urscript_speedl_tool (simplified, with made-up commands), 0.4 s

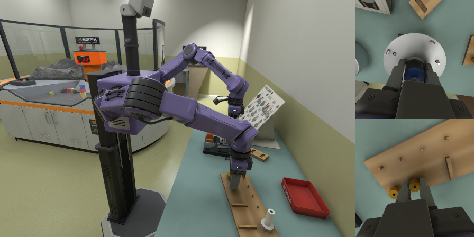R 219 470 493, 0 100 0, -24 0 -97, 23. L 271 370 760, 0 100 0, -24 0 -97, 43. Base. Camera 507, 1 40 92, 100 -2 0

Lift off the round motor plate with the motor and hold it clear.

right: speedl(in_tool([0.000, 0.000, 0.000, 0.00, 0.00, 0.00]), a=5)
right: rq_move(155)
left: speedl(in_tool([-0.007, -0.077, -0.114, 0.00, 0.00, 0.00]), a=5)
left: rq_move(165)
set_base([0.000, 0.000, 0.000])
